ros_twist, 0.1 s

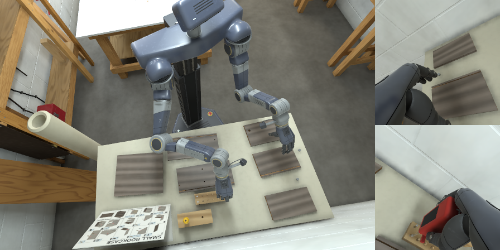R 637 -174 989, 3 3 -100, 94 -34 1, 35, tips 15 22 124, 21 72 126, 5 73 125, -12 61 121, -28 68 109. L 568 190 1000, 0 0 -100, -100 0 0, 96, tips 15 12 123, 21 -106 124, 4 -106 125, -13 -107 122, -28 -104 102. Base. Camera 664 -317 2031, -38 12 -91, 47 88 -8

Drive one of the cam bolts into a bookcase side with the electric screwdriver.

right_twist: {linear: {x: 0.001, y: -0.001, z: 0.040}, angular: {x: 0.00, y: 0.00, z: 0.00}}
right_gripper: {position: 0.020}
right_thumb: {thumb_x: 0.000, thumb_y: 0.000, thumb_z: 0.000}
right_index: {index_x: 0.000, index_y: 0.000, index_z: 0.000}
right_middle: {middle_x: 0.000, middle_y: 0.000, middle_z: 0.000}
right_ring: {ring_x: 0.000, ring_y: 0.000, ring_z: 0.000}
right_little: {little_x: 0.000, little_y: 0.000, little_z: 0.000}
left_twist: {linear: {x: 0.004, y: -0.001, z: -0.002}, angular: {x: 0.00, y: 0.00, z: 0.00}}
left_gripper: {position: 0.096}
left_thumb: {thumb_x: 0.000, thumb_y: 0.000, thumb_z: 0.000}
left_index: {index_x: 0.000, index_y: 0.000, index_z: 0.000}
left_middle: {middle_x: 0.000, middle_y: 0.000, middle_z: 0.000}
left_ring: {ring_x: 0.000, ring_y: 0.000, ring_z: 0.000}
left_little: {little_x: 0.000, little_y: 0.000, little_z: 0.000}
cmd_vel: {linear: {x: 0.000, y: 0.000}, angular: {z: 0.00}}
